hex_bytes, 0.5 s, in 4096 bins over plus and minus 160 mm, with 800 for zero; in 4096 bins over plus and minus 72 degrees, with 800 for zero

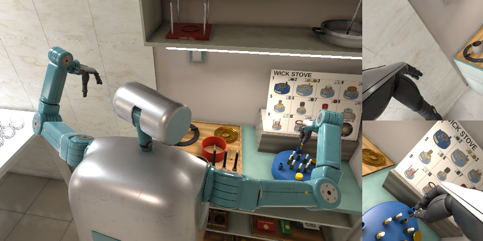R 523 751 792, 0 100 0, 18 0 98, 0, tips 16 39 125, 24 53 126, 6 53 126. L -424 583 988, 0 100 0, -32 0 -95, 96, tips 15 12 123, 21 -106 124, 4 -106 125. Base. Camera 940, -1 62 78, 100 2 0

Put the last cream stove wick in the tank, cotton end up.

7B87FF8577FA802815FFF800800800800800800800800800800800800800800800000800800800800800800800800800800800800
